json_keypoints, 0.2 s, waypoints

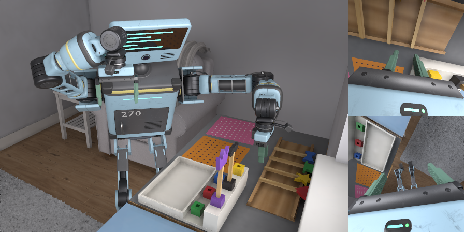R 476 -107 373, 0 0 -100, 0 -100 0, 110. L 523 438 118, 5 7 -100, 76 -65 -1, 40. Base. Camera 1472 -105 774, -89 17 -42, 18 98 1
{"right": {"points": [476.2, -107.2, 492.6, 476.2, -42.4, 372.5, 476.2, -172.4, 372.6]}, "left": {"points": [517.0, 429.8, 237.2, 545.8, 418.7, 117.5, 500.2, 457.7, 117.9]}, "base": [0.0, 0.0, 0.000]}

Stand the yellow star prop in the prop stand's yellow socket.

{"left": {"points": [527.2, 480.1, 221.4, 543.6, 454.2, 101.5, 498.1, 493.2, 101.9]}, "base": [0.0, 0.1, 0.000]}
